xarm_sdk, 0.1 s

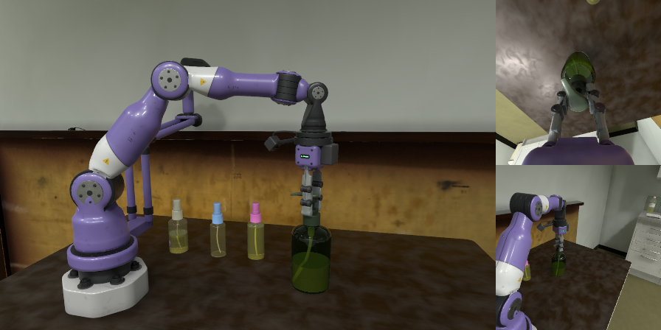R 369 123 162, 0 0 -100, 37 93 0, 26. Camera 406 -500 347, -25 95 -17, 97 25 -1
arm.set_servo_cartesian([369.4, 122.7, 162.2, -179.9, -0.1, 158.2])
arm.set_gripper_position(268)

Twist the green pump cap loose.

arm.set_servo_cartesian([369.2, 122.6, 156.5, -179.9, -0.1, 158.7])
arm.set_gripper_position(177)
